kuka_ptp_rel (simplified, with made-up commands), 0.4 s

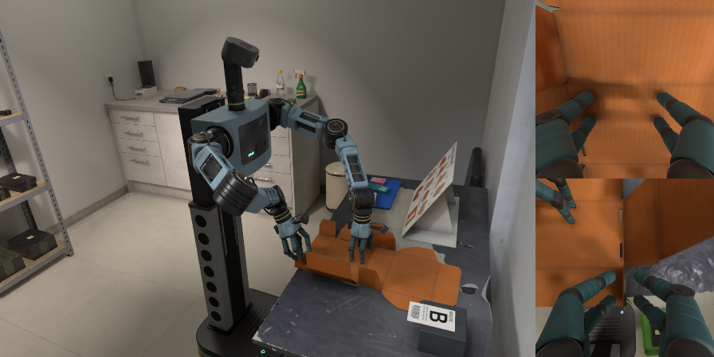R joints 85 40 -129 135 -153 75 24, 351 -136 71, 47 -2 -88, 0 -100 2, 22, tips 19 -19 131, 19 20 131, -19 20 131, -19 -20 131. L joints 79 4 -116 59 -86 61 -33, 509 24 17, 0 0 -100, 0 -100 0, 80, tips 19 48 131, 19 -48 131, -19 -48 131, -19 48 131. Torso joints 721. Base. Camera 829 -1134 856, -47 78 -41, 87 48 -7

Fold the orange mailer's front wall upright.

R: PTP_REL {A1 -1.88, A2 -2.18, A3 -1.27, A4 -2.97, A5 -1.85, A6 -1.01, A7 1.90}
R: GRIP(8.2)
R: SET_thumb({thumb_x 0.0, thumb_y 5.8, thumb_z 0.0})
R: SET_index({index_x 0.0, index_y -3.3, index_z 0.0})
R: SET_middle({middle_x 0.0, middle_y -5.4, middle_z 0.0})
R: SET_ring({ring_x 0.0, ring_y 4.3, ring_z 0.0})
L: PTP_REL {A1 0.12, A2 0.08, A3 0.00, A4 0.22, A5 -0.02, A6 0.04, A7 0.12}
L: GRIP(79.0)
L: SET_thumb({thumb_x 0.5, thumb_y -1.0, thumb_z 0.3})
